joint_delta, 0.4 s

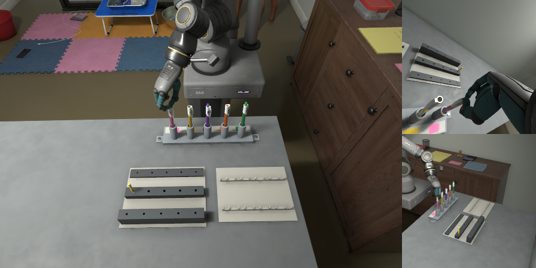R joints -46 -32 -51 141 -77 45 83, 387 -123 140, 8 -6 -99, 77 -63 10, 0, tips 14 30 91, 16 43 92, 6 38 53. Torso joints 527. Base. Camera 839 -30 602, -62 -1 -79, 0 100 -2

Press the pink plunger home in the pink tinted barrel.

R500497505497505506495501t502515491i503486490m500500500 B500500500
